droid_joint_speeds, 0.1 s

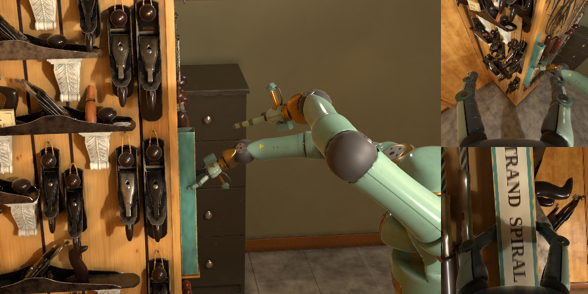R joints 60 76 -69 59 -52 26 44, 481 -530 132, 87 0 -50, -1 100 0, 30, tips 0 -19 94, 0 22 95. L joints 130 3 -90 97 -114 51 -16, 358 -212 420, 66 -65 -37, -70 -71 -1, 83, tips 0 50 96, 0 -49 97. Torso joints 606. Camera 569 1282 949, -9 -93 -36, -100 10 0

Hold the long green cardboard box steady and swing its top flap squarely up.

[0.00, 0.00, 0.00, 0.00, 0.00, 0.00, 0.00, 0.82, 0.000, -0.080, 0.084, 0.000, 0.060, 0.141, 0.00, -0.01, 0.00, -0.01, 0.00, 0.00, -0.01, 0.00, 0.000, 0.000, 0.000, 0.000, 0.000, 0.000, 0.000]
